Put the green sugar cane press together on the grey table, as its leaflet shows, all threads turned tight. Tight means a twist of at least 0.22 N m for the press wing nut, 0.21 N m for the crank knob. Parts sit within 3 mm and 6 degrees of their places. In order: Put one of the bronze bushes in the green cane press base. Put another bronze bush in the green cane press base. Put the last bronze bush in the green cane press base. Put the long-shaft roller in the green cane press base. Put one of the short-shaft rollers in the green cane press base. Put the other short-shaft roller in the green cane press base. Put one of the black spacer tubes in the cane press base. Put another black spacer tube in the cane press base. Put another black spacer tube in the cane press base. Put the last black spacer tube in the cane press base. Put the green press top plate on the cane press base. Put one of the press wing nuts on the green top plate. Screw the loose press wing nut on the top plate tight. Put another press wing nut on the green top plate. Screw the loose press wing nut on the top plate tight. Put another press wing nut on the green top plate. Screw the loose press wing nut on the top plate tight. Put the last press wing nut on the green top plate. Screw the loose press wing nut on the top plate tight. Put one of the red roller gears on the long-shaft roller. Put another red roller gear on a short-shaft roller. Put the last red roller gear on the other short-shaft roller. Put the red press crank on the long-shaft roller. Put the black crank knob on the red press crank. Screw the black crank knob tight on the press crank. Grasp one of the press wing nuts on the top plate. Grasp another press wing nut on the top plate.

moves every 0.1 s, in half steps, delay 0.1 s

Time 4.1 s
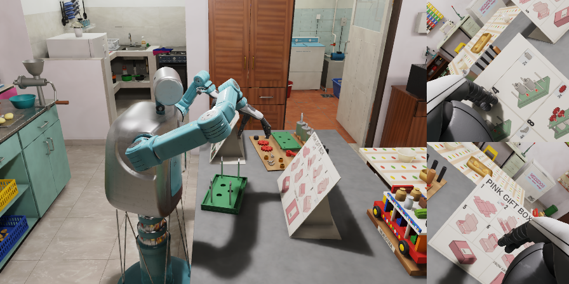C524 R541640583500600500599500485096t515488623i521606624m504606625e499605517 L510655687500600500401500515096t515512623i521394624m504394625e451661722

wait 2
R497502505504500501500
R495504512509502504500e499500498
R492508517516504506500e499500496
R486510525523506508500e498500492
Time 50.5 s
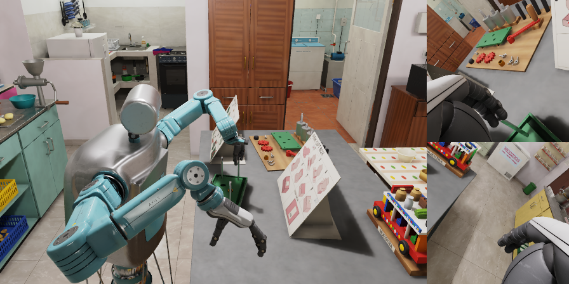C524 R511644415500600500597500477096t515488623i521606624m504606625e428623388 L528674593501600500462500407034t515478624i524429625m506428625e488620635

L560526598502480499500
L560534596502480499500
L560538596502482499500
L560540596502482499500
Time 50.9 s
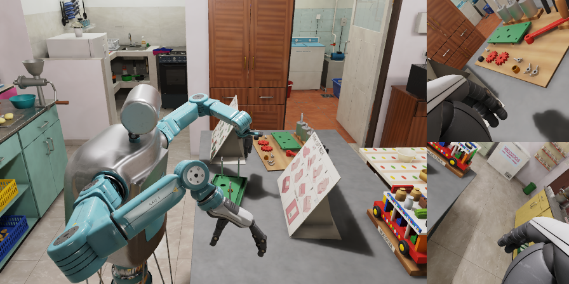C524 R511644415500600500597500477096t515488623i521606624m504606625e428623388 L540677614500600500476500403034t515478624i524429625m506428625e483627641

L560540596502480499500
L560540596501480498500
L559540594501482498500e527502484
L559538594502482499500e538498471
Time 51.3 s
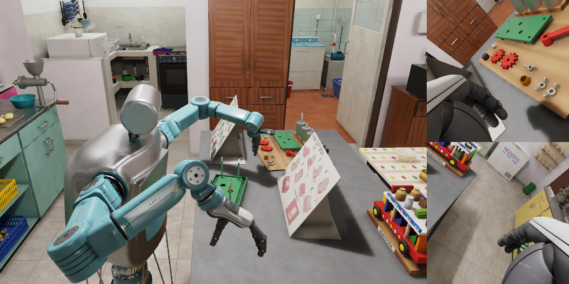C524 R511644415500600500597500477096t515488623i521606624m504606625e428623388 L553685635499600499491499400034t515478624i524429625m506428625e484630640

L561536593502482499500
L557536588501482498500
L549532574501486498500
L541526557503490497500
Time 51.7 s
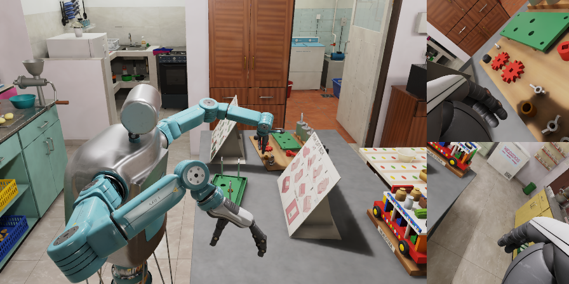C524 R511644415500600500597500477096t515488623i521606624m504606625e428623388 L565693655498600499505499400034t515478624i524429625m506428625e494631632

L529518538504492499500
L518512522
L509508510
hold
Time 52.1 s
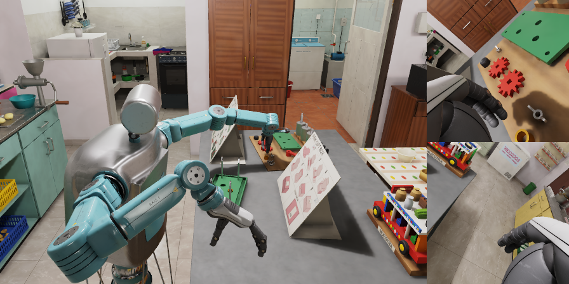C524 R511644415500600500597500477096t515488623i521606624m504606625e428623388 L571697665499600500511500401034t515478624i524429625m506428625e503637623

hold
hold
hold
L501516498499498498500
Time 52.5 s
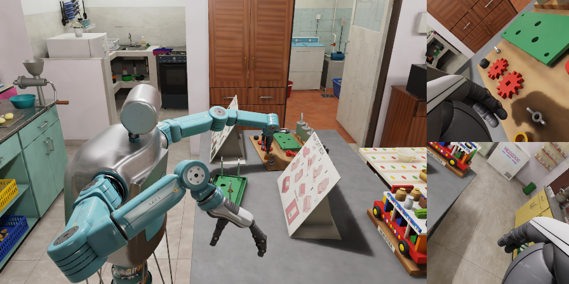C524 R511644415500600500597500477096t515488623i521606624m504606625e428623388 L571697665499600500511500401034t515478624i524429625m506428625e504637622

L503532497
L503538497499500498500
L502534499
L500524500
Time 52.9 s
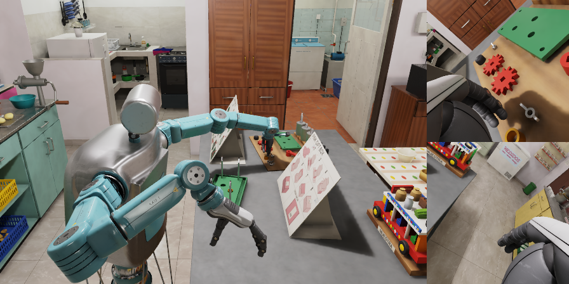C524 R511644415500600500597500477096t515488623i521606624m504606625e428623388 L572703664500600500512500401034t515478624i524429625m506428625e504640621

L500516500
L502508499
L500504500
L500502500
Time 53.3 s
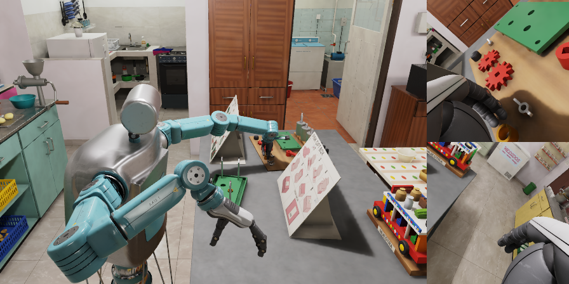C524 R511644415500600500597500477096t515488623i521606624m504606625e428623388 L572706665500600500512500401034t515478624i524429625m506428625e505643620

hold
hold
Lt500497500i500502500m500502500
Lt500495500i500504500m500504500
Li500504500
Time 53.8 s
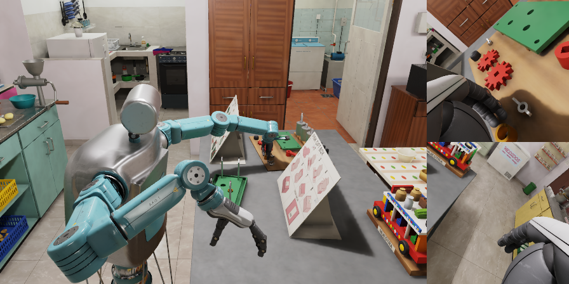C524 R511644415500600500597500477096t515488623i521606624m504606625e428623388 L572707665501600500512500401033t515477624i524429625m506429625e505643620

Lt500496500i500504500m500504500
Lt500496500i500504500m500504500
Li500504500m500504500
Lt500496500i500504500m500504500
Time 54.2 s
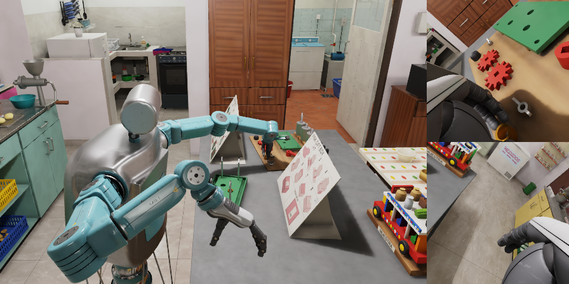C524 R511644415500600500597500477096t515488623i521606624m504606625e428623388 L572707665501600500512500401023t516472624i524434625m506434625e505643620

Lt500496500i500504500m500504500
Lt499501500i500505500m500499500
Lt500498500i500501500m501500500
Lt500494498i500501499m500502499
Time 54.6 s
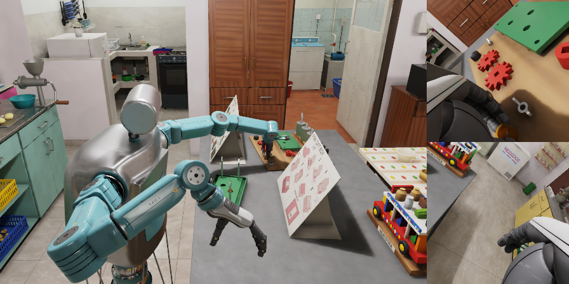C524 R511644415500600500597500477096t515488623i521606624m504606625e428623388 L572707665501600500512500401018t516470625i524438626m506436625e505643620

Lt501490498i499501499m500504499
L500500500t501493498m500503499
L500496500t501493498i499503499
L500490500
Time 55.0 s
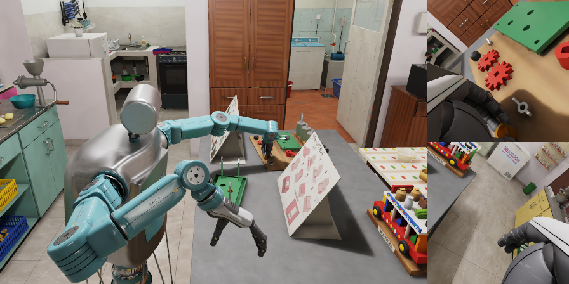C524 R511644415500600500597500477096t515488623i521606624m504606625e428623388 L572707665501600500512500401017t516469624i524437625m506436625e505643620

L500480500t500494498m500504499
L500472500
L500468500
L498468501
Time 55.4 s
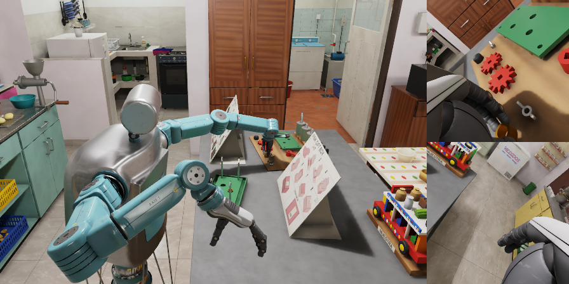C524 R511644415500600500597500477096t515488623i521606624m504606625e428623388 L572703665501600500512500401017t516469624i524437625m507436625e504640621

L498474501
L500482500
L501490498
Lt500493498
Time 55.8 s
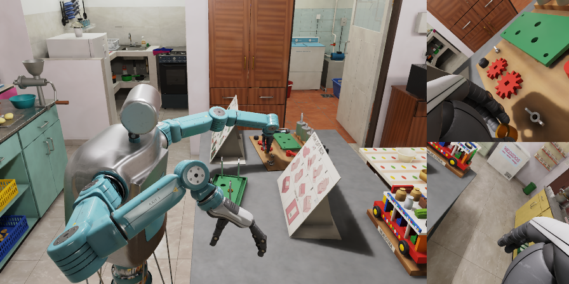C524 R511644415500600500597500477096t515488623i521606624m504606625e428623388 L572697665501600500512500401017t516469624i524437625m507436625e503638622

L500500500i500504499
Lt500492498
L500496500
L500480500m499504498
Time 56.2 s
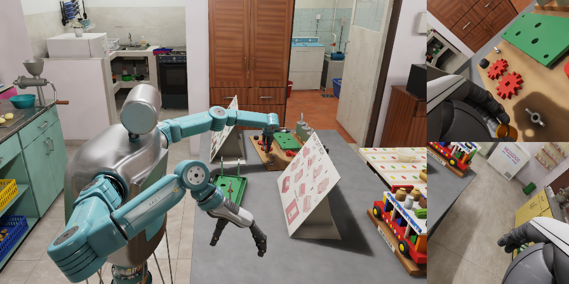C524 R511644415500600500597500477096t515488623i521606624m504606625e428623388 L572697665501600500512500401017t516469624i524438625m507436625e503637622

L500462500
L501438498500504500500i499504499m500505498
L503424495500510500500t501491498e489460511
L505436488500530500500e475458530
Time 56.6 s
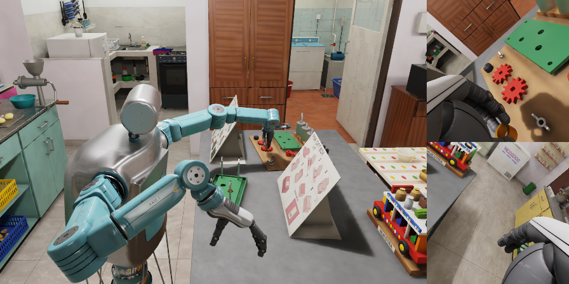C524 R511644415500600500597500477096t515488623i521606624m504606625e428623388 L572689664501600500510500401017t516469624i524438625m506436625e502634623

L509458481501548502500
L508472475502558501500
L505478472500560500500
L500480471500560500500
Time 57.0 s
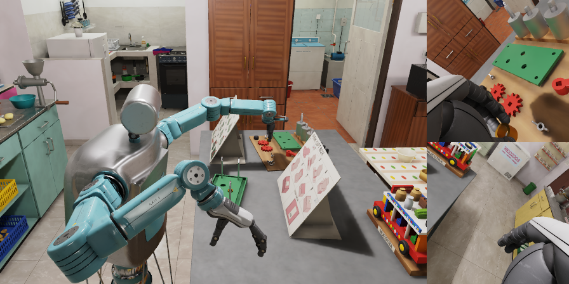C524 R511644415500600500597500477096t515488623i521606624m504606625e428623388 L574678661500600501479501402017t516469624i524438625m507436625e495627631

L496480472500558500500
L492482471500558500500
L490482472500560500500
L486482471500560500500
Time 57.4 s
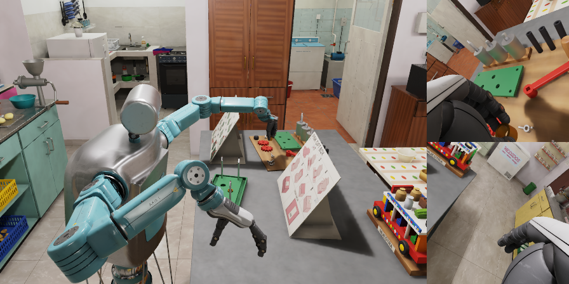C524 R511644415500600500597500477096t515488623i521606624m504606625e428623388 L573674654500600501439501421017t516469624i524438625m507436625e484628640

L483484469500558500500
L483484467500558500500
L481484468501560502500
L477486469501560502500
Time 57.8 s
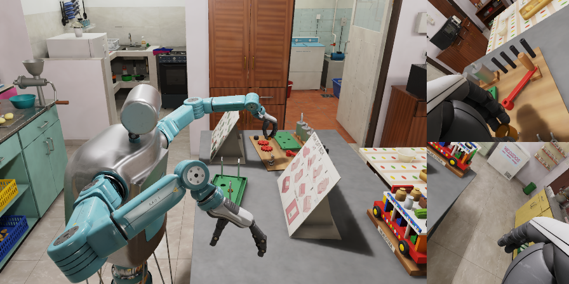C524 R511644415500600500597500477096t515488623i521606624m504606625e428623388 L570670647501600502411502455017t516469624i524438625m507436625e475632645

L477486469500560500500
L474486468500558500500
L473486468500558500500
L472486466500560500500
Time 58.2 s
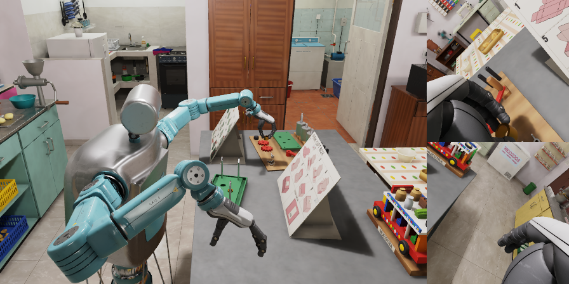C524 R511644415500600500597500477096t515488623i521606624m504606625e428623388 L565667640502600502400502498017t516469624i524438625m507436625e470635648

L470486467500560500500
L468486467501560502500
L468486467500560500500
L468488465500560500500
